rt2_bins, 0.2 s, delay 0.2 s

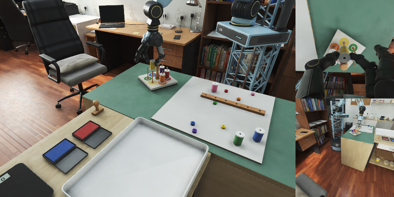R 739 162 947, 1 -3 -100, 68 -73 2, 26, tips 0 -27 175, 30 95 176, 0 23 177, -30 98 176. Base. Camera 1014 1182 1390, -19 -81 -56, -97 24 -2

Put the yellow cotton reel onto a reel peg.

0 128 128 125 128 128 128 235 128 128 128 128 128 128 128 128 128 128 128 128 128 128 128
